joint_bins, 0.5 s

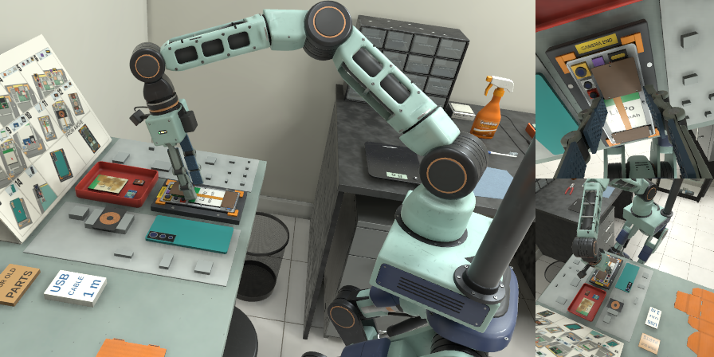R joints 8 56 49 69 -34 91 19, 530 154 865, -31 -11 -94, 35 -94 0, 52. Torso joints 254. Base. Camera 52 847 1444, 33 -77 -55, -88 -46 11

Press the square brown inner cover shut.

118 134 125 106 126 140 122 55 128 128 128 128
